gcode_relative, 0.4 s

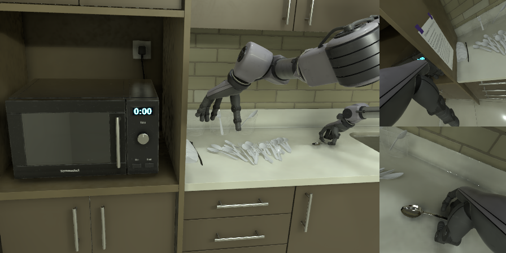R 533 -371 0, 10 28 -95, 90 -44 -3, 14, tips 16 25 108, 23 65 110, 5 44 72, -11 41 63, -27 38 57. L 435 450 272, 0 0 -100, -100 0 0, 96, tips 15 12 123, 26 -105 124, 5 -106 125, -16 -106 122, -40 -102 103. Base. Camera -266 1184 574, 72 -62 -30, -64 -76 4

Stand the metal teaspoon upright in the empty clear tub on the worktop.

T1 G91 G1 X-0.1 Y-1.8 Z0.5 A0.0 B0.0 C0.0 S12.3
T1 M100 (thumb) 0.0 1.9 0.5
T1 M100 (middle) 0.0 -0.1 1.4
T1 M100 (ring) 0.3 -0.6 1.4
